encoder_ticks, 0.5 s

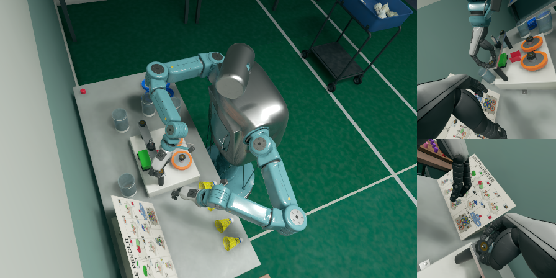R joints 112 -1 -93 93 63 -74 73, 503 131 206, 0 0 -100, 90 44 1, 20, tips 6 28 123, 24 62 124, 3 63 125. L joints 69 84 -43 126 97 -65 -4, 443 297 222, 0 0 -100, -71 70 0, 85, tips 15 3 125, 21 -97 126, 4 -96 125. Torso joints 191. Base. Camera 657 614 1330, -31 -42 -85, -91 40 13
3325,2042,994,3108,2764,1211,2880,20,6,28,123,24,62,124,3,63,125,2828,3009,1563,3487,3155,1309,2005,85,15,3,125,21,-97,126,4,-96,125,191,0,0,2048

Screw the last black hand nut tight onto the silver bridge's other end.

3325,2035,994,3108,2754,1189,2917,5,29,60,110,20,43,116,4,51,121,2828,3008,1563,3487,3154,1308,2006,85,16,3,125,21,-97,126,4,-97,125,191,0,0,2048
